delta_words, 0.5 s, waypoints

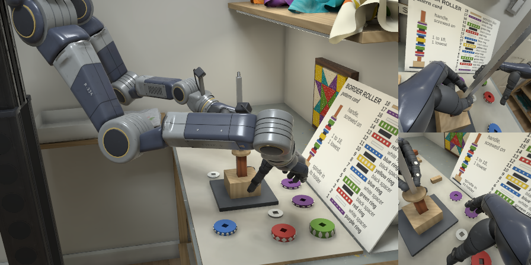R 141 434 826, -29 88 38, 79 0 61, 96, tips 15 -12 123, 21 106 124, 4 106 125, -13 107 122, -28 104 102. L 85 386 947, 10 50 -86, -99 -2 -13, 1, tips 15 -35 124, 16 -57 125, 7 -45 63, -10 -43 56, -22 -42 51. Base. Camera 544, -2 35 94, 100 5 0

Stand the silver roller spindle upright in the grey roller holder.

R right 0 L down 15 tipleft 1 close 1t503485495i502513495m500500500r500501501l501501501 B500500500
